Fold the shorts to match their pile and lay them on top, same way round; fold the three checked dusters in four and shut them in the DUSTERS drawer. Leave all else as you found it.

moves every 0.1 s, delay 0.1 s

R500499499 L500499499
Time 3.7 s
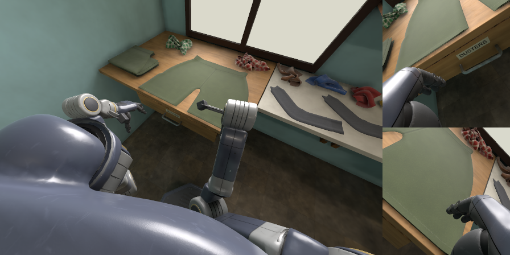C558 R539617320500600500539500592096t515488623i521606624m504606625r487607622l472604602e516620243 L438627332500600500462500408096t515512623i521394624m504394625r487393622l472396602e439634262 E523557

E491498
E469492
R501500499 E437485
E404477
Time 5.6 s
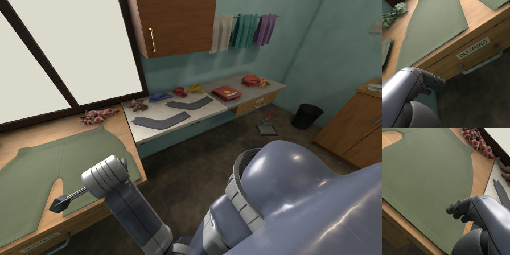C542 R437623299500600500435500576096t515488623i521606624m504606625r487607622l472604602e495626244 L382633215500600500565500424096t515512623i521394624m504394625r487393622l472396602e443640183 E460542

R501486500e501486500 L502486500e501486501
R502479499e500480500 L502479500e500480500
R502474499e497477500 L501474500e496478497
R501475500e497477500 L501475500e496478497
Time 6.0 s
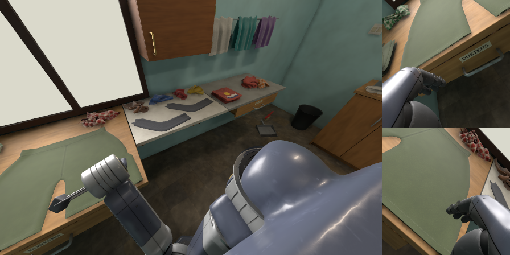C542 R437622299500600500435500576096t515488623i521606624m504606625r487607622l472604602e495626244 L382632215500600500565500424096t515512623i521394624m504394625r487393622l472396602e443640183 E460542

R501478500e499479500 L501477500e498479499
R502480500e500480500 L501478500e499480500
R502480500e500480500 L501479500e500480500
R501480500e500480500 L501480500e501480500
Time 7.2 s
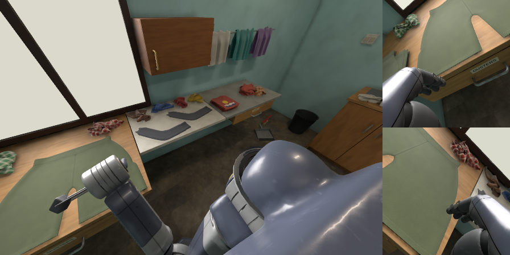C542 R437623299500600500435500576096t515488623i521606624m504606625r487607622l472604602e496626244 L382633215500600500565500424096t515512623i521394624m504394625r487393622l472396602e444640183 E460542

B501502499
B502507496
B504514492
L499500499 B507521487
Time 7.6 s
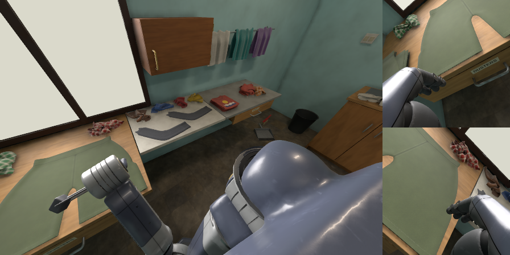C542 R437623299500600500435500576096t515488623i521606624m504606625r487607622l472604602e495626244 L381633215500600500565500424096t515512623i521394624m504394625r487393622l472396602e443640183 E460542

B510528483
B512535480
B513540477
B515545474
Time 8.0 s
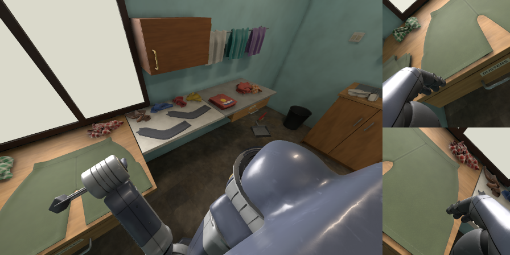C542 R437623299500600500435500576096t515488623i521606624m504606625r487607622l472604602e495626244 L381633215500600500565500424096t515512623i521394624m504394625r487393622l472396602e443640183 E460542

B517549471
B519553468
B520557466
B521560464
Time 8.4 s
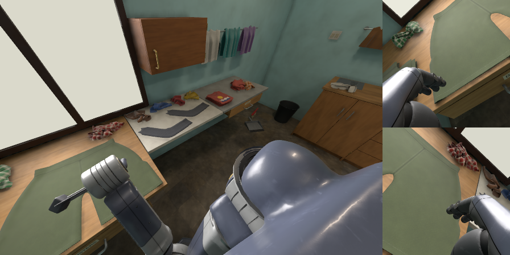C542 R437623299500600500435500576096t515488623i521606624m504606625r487607622l472604602e495626244 L381633215500600500565500424096t515512623i521394624m504394625r487393622l472396602e443640183 E460542

B521562463
B522563463
B522563463
B522562463
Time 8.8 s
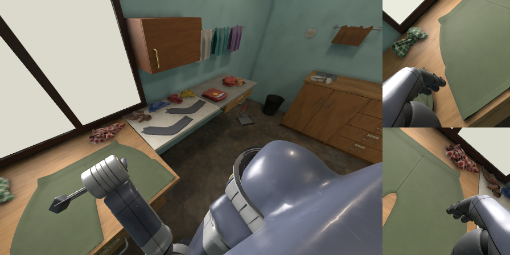C542 R437623299500600500435500576096t515488623i521606624m504606625r487607622l472604602e495626244 L381633215500600500565500424096t515512623i521394624m504394625r487393622l472396602e443640184 E460542

B522562463
B522560464
B520557466
B519554468
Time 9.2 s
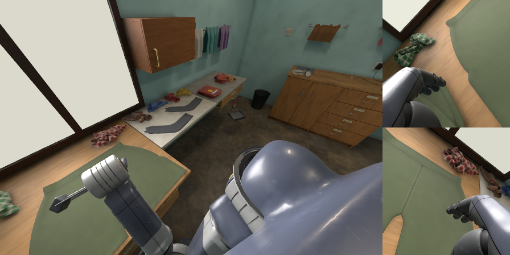C542 R437623299500600500435500576096t515488623i521606624m504606625r487607622l472604602e496626244 L382633215500600500565500424096t515512623i521394624m504394625r487393622l472396602e444640184 E460542

B517551470
B516546473
B514540476
B512535479
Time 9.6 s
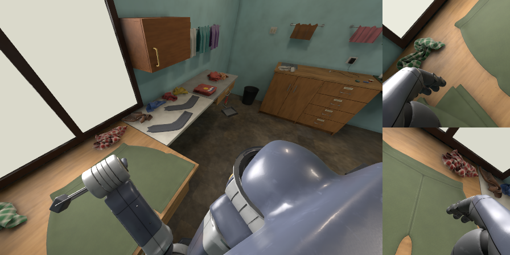C542 R438623299500600500435500576096t515488623i521606624m504606625r487607622l472604602e496626244 L382633215500600500565500424096t515512623i521394624m504394625r487393622l472396602e444640184 E460542

B509529482
B507523487
B505516491
B503509495
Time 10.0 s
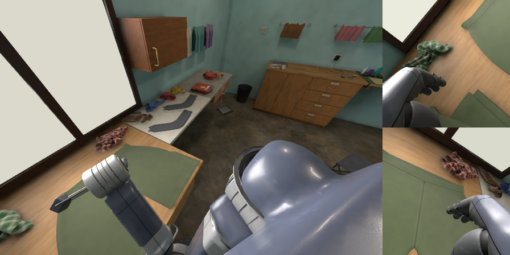C542 R438623299500600500435500576096t515488623i521606624m504606625r487607622l472604602e496626244 L382633215500600500565500424096t515512623i521394624m504394625r487393622l472396602e444640184 E460542

hold
hold
hold
hold
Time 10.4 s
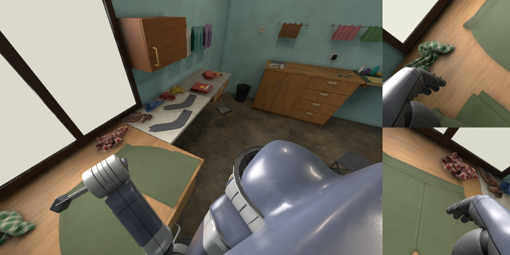C542 R438623299500600500435500576096t515488623i521606624m504606625r487607622l472604602e496626244 L382633215500600500565500424096t515512623i521394624m504394625r487393622l472396602e444640183 E460542

hold
E504501
E524504
E554509
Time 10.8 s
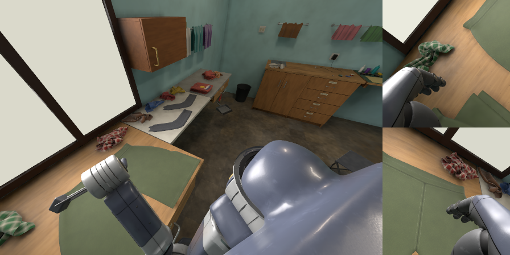C542 R437623299500600500435500576096t515488623i521606624m504606625r487607622l472604602e496626244 L382633215500600500565500424096t515512623i521394624m504394625r487393622l472396602e444640184 E460542

E588515
E616520
E633523
E636524
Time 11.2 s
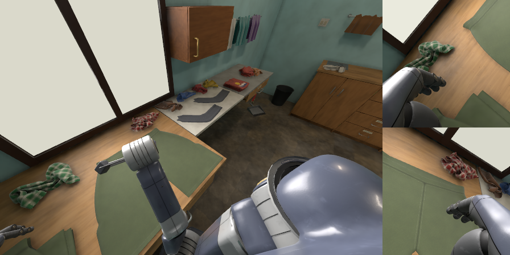C546 R464622317500600500463500593096t515488623i521606624m504606625r487607622l472604602e502624246 L384631255500600500537500407096t515512623i521394624m504394625r487393622l472396602e433638205 E479545

E626522
E602518
E568511
hold
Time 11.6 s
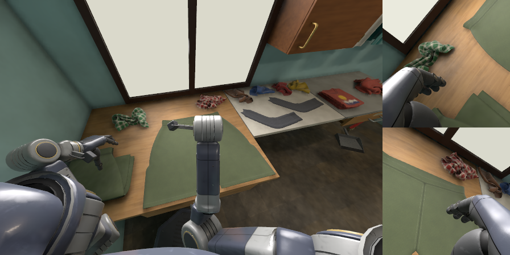C551 R519619325500600500518500598096t515488623i521606624m504606625r487607622l472604602e513622245 L418629315500600500482500402096t515512623i521394624m504394625r487393622l472396602e433636247 E511551

hold
hold
hold
hold
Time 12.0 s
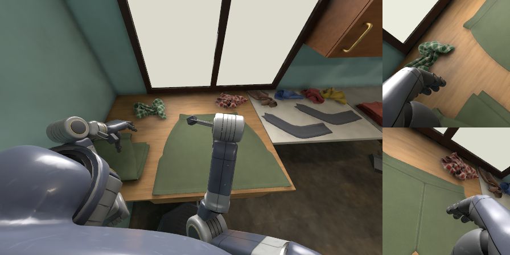C552 R531619322500600500530500595096t515488623i521606624m504606625r487607622l472604602e515622244 L430629325500600500470500405096t515512623i521394624m504394625r487393622l472396602e436636255 E518552

hold
R500500498t500501500i500499500m500499500r500499500 L502499499t500499500i500501500m500501500r500501500
R497501496500497500500t500509501i500491501m500491500r500491500l500493504 L505500502500502500500t500491501i500509501m500509500r500509500l500507504
R493502492500493500500t500511501i500487501m500488500r500488500l500491505 L509501507500504500500t500489501i500513501m500512500r500512500l500509505
R489504489500488500500t500515501i500486501m500488500r500488500l501491504 L513501511500506500500t500485501i500514501m500512500r500512500l501509504
R485506486500485500500t500513500i500488500m500488500r500488500l501490504 L517501515500508500500t500487500i500512500m500512500r500512500l501510504
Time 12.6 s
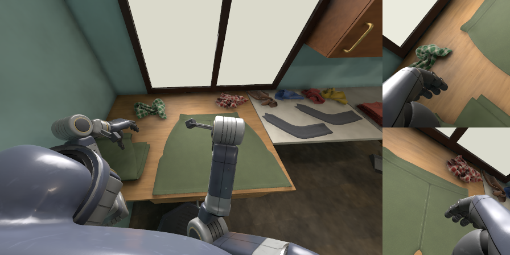C552 R528620320500600500523500597083t515497624i521595625m504597625r487597622l472597606e515623242 L432629327500600499466500406083t515503624i521405625m504403625r488403622l472403606e435636256 E518552

R483507485500484500500t500513500i500488500m500488500r500488500l500492503 L518502516501508500500t500487500i500512500m500512500r500512500l500508503
R483507485500484500500t500513500i500489500m500488500r500488500l500490502 L518502516501508500500t500487500i500511500m500512500r500512500l500510502
R483507485500484501500t500506500i500495500m500488500r500489500l500488500 L519501516500508500500t500494500i500505500m500511500r500511500l500512500
R483507485500484501500t500504500i500495500m500495500r500495500 L519502516500508500500t500496500i500505500m500505500r500505500
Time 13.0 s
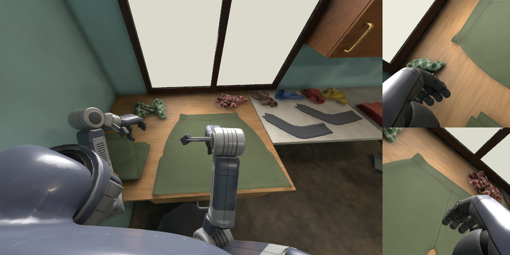C552 R520623314501600500498500600053t515513624i521580626m504582625r488582622l472585610e519627237 L440630335500600500454500411053t515487624i521420626m504418625r488417622l472415610e432634260 E518552

R483506485500484500500t500502500i500496500m500496500r500496500l500497499 L518502516501509500500t500498500i500504500m500504500r500504500l500503499
R483506485500484500500t500503500l500499500 L518502516501509500500t500497500m500502500l500501500
R483506485500484500500m500498500e506505490 L518502516501508500500
R483507486500484501500t500510499i500495499m500496499 L519502516501508500500t500490499i500505499m500504499
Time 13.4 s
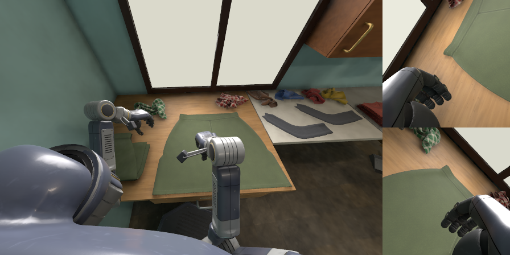C552 R513626308501600500473500596045t515516624i521576626m504577625r488577622l473579609e524630232 L448632343500600500443500418045t515484624i521424626m504423625r488423622l473421609e428632266 E518552

R483507486500484501500t500501500i500500499m500499500 L519501516500508500500t500499500i500500499m500501500
R483507485500485500500i500501500 L518501516500508500500i500499500e491491516
R483506485500485500500 L518502516501508499500
R483506485500484500500m500501500 L518502516501508499500m500499500
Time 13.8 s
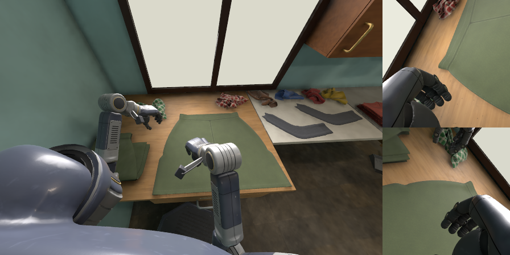C552 R505629301500600500451500587041t515519624i521576625m504575625r488577622l473578609e528633228 L456633350500600500433499426042t515481624i521424625m504425625r488423622l473422609e424628274 E518552

R483506485500484500500 L519502516500508500500
R483507485500484501500 L519502516500509500500
R483507486500484501500e510504501 L518501516501509500500
R483507486500484500500e509503502 L518501516501508500500
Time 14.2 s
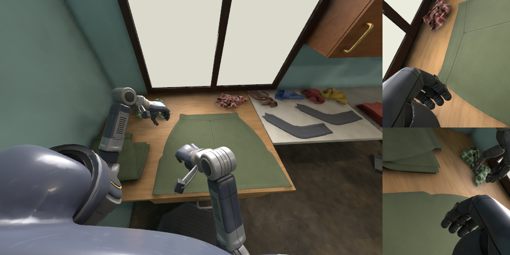C552 R497632295500600500431500572043t515518624i521576625m504576625r488577622l473578609e532634226 L464634358500600499423500436043t515482624i521424625m504424625r488423622l473422609e423625282 E518552

R483507486500484500500 L519503516501508500500
R482508487500484500500 L518505516501508500500
R481509489500484500500 L518508517500509500500
R481510490500484501500 L518510517500509500500
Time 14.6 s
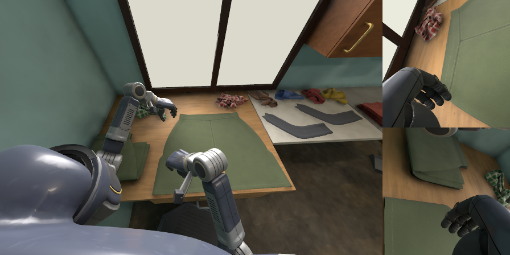C552 R489636290501600500415500553043t515518624i521576625m504576625r488577622l473578609e535635226 L472636366500600500416500446043t515482624i521424625m504424625r488423622l473422609e424620290 E518552

R481511491499485501500 L518510517501509500500
R481511491500485500500 L518510517501509500500
R480510491500484500500 L519510517500509499500
R481511490500484500500 L519510517500509499500
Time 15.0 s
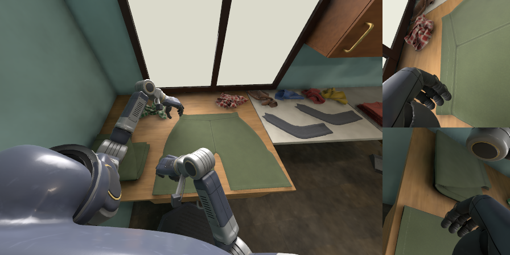C552 R480641286500600500405500530043t515518624i521576625m504576625r488577622l473578609e534635226 L480641375500600500409500459043t515482624i521424625m504424625r488423622l473422609e428616299 E518552

R481511490500484501500 L518510517501509500500
R481510491500485501500 L517510516501508500500
R485508493500488500500 L515508513501507500500
R490505494500491500500 L511505509501505500500
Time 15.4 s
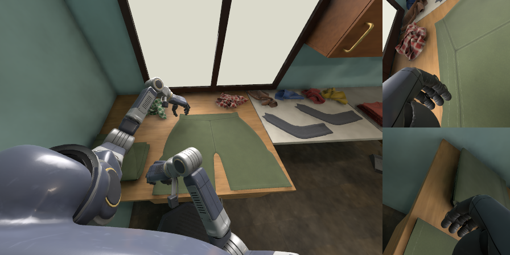C552 R471646282500600500400500507043t515518624i521576625m504576625r488577622l473578609e532634228 L488646382500600500404500472043t515482624i521424625m504424625r488423622l473422609e434611308 E518552

R495502496 L505502504
L501500500
hold
hold
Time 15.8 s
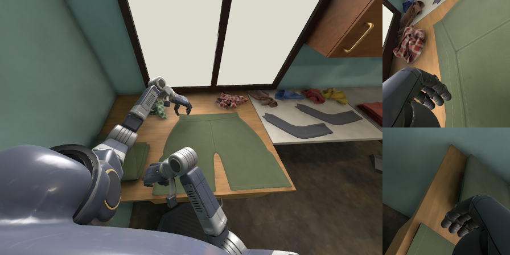C552 R469647281500600500400500501043t515518624i521576625m504576625r488577622l473578609e531634229 L490647384500600500403500475043t515482624i521424625m504424625r488423622l473422609e437609311 E518552

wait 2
R501500499501499500500 L501498498
hold
R501499499500500500500 L501499498
hold
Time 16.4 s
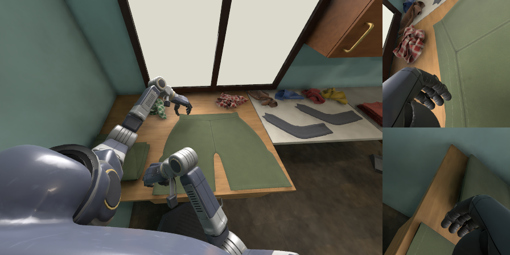C552 R469647281500600500400500501043t515518624i521576625m504576625r488577622l473578609e531634229 L490647384500600500403500474043t515482624i521424625m504424625r488423622l473422609e436609310 E518552

R501499499
hold
R500502498 L500501499
R500507498e500500496 L500506500e499498501
R499512499 L500512500
R497517499 L500517501
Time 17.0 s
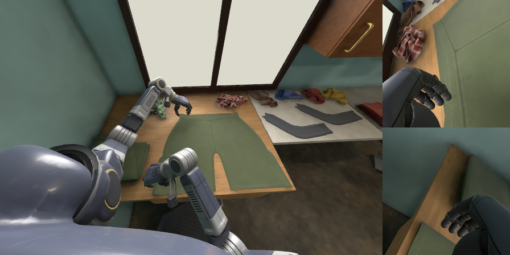C552 R469649281500600500400500501043t515518624i521576625m504576625r488577622l473578609e531634228 L490649384500600500403500475043t515482624i521424625m504424625r488423622l473422609e436609310 E518552

R497519499 L500518501
R499517499 L500515501
R500512499 L500511500
R500508498 L500508499
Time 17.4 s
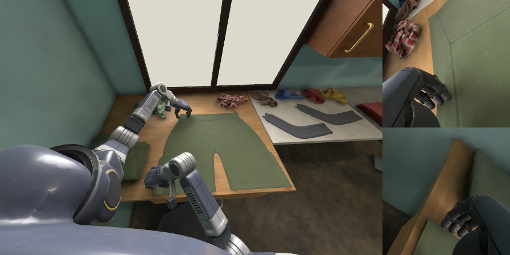C552 R468656281500600500400500501043t515518624i521576625m504576625r488577622l473578609e534635226 L489656385500600500403500475043t515482624i521424625m504424625r488423622l473422609e438610310 E518552

R500505498 L500505499
R500504499 L501503499
L501503499
hold
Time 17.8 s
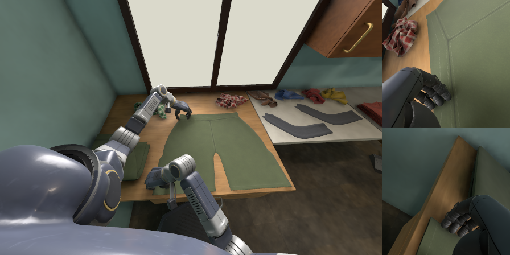C552 R468659281500600500400500501044t515517624i521576625m504576625r488577622l473578609e535635226 L489659386501600500403501475043t515482624i521424625m504424625r488423622l473422609e438611310 E518552

hold
Rt500505500i500495500m500495500r500495500l500495500 Lt500495500i500505500m500504500r500505500l500506500
hold
Ri500495500r500495500l500495500 Lt500495500r500505500
Rt500505500i500495500m500495500r500495500l500495500 Lt500496500i500505500m500504500r500505500l500505500
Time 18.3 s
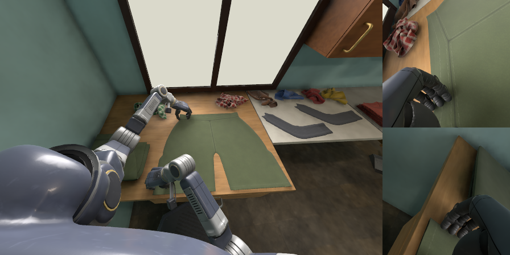C552 R468659281500600500400500501039t515518624i521573625m504573625r488573622l472575609e535635227 L490659386501600501403501475038t515479624i521427625m504427625r488426622l472426609e438611310 E518552

Rt500505500i500495500m500495500r500495500l500495500 Lt500496500i500505500m500504501r500505500l500505500
Rt500506500i500495500m500495500r500495500l500495500 Lt500496500i500505500r500505500l500505500
Rt500506500i500495500m500495500r500495500l500495500 Lt500495500i500506500m500505500r500505500l500505500
Rt501507500i500495500m500495500r500495500l500495500 Lt500495500i500506500m500506500r500505500l500505500
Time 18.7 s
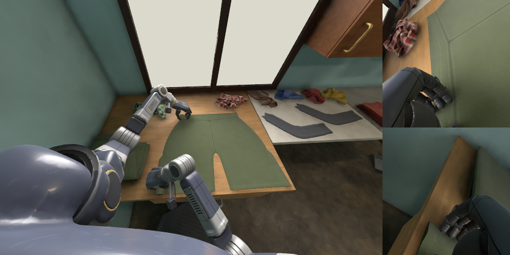C552 R467659281500600500400500501032t514520625i521567626m504567625r488568622l472569609e534635227 L490659386501600501403501474031t515476625i521430626m504430626r488432622l472432609e438611310 E518552

Rt501507500i500494500m500495500r500495500l500495500 Lt499495500i500506500r500505500l500505500
Rt501508500i500494500m500495500r500495500l500495500 Lt499495500i500507500m500505500r500505500l500505500
Rt501503499i500493499m500495500r500495500l500495500 Lt499494500i500507500m500506500r500505500l500505500
R501503499i500493499m500495500r500495500l500495500 Lt500494499i500508499r500505500l500505500
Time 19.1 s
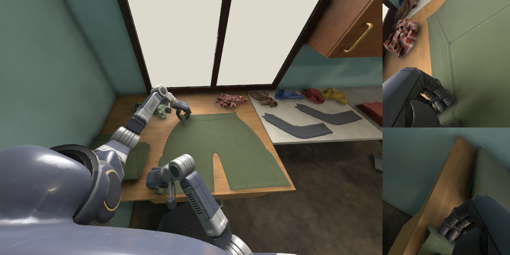C552 R467659281500600500400500501024t514523625i521562626m504562625r488562622l472563609e534635227 L490659386501600501403501474021t515471625i521435626m504435626r488438622l472438609e438611310 E518552

Ri500493499m500495500r500494500l500495500 Lt500493499i500509499m500506499r500505500l500505500
Ri500494500m500495500r500494500l500495500 Lt500494499i500508499m500506499r500505500l500505500
Ri500494500m500494500r500494500l501495500 Li500505500m500505500r500506500l501505500
Ri500494500m500494500r500494500l501495500 Lt499495500i500501499m500505500r500506500l501505500
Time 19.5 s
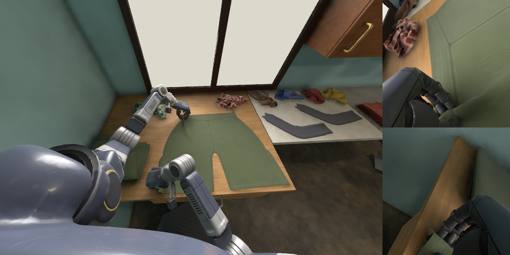C552 R467659281500600500400500501018t514523624i521556626m504556626r488555622l472557609e535635227 L490659386501600501403501474009t516466625i521442626m504441625r488444622l472444609e438611310 E518552

Ri500493498m500494499r500494500l500495500 Lt499494500m500505500r500506500l500505500
Ri500493498m500494499l500495500 Lt499493499m500506499r500505499l500504500
Rt501510499m500498499 Lt500491497i499505499m500503499r500501499l500499500
Rt503524494i499490496m500496498 Lt502477491i499513496m500507497l500499500
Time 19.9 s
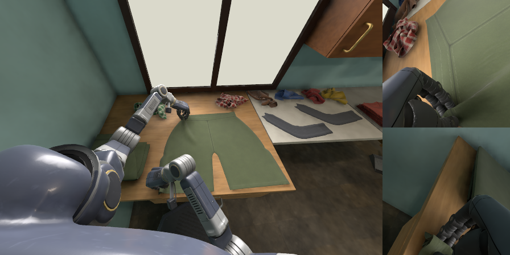C552 R468659281500600500400500501010t514524624i521548625m504549625r487548622l472550609e535635227 L490658386501600501403501475006t516464626i521442625m504444626r487451622l472450609e438610310 E518552

Rt505537486i498483492m501492496 Lt504465483i499520493m500510495
Rt505537483i497482490m501491495 Lt504462479i499521490m501511494
Rt505533484i497481490m501490495 Lt504463480r500501500
Rt505533485m501490495 Lt503463480m501511495
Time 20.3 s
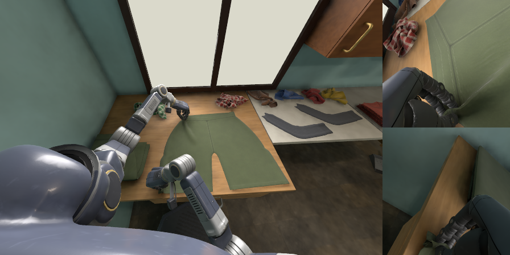C552 R468659281500600500400500501000t514534623i521547624m504547624r487548622l472549609e535635226 L490659386501600501403501474000t517461624i525446626m504445625r487450621l472449609e438610310 E518552

Rm501489495 Li499522490
Rt505534484
Rt505534484
hold
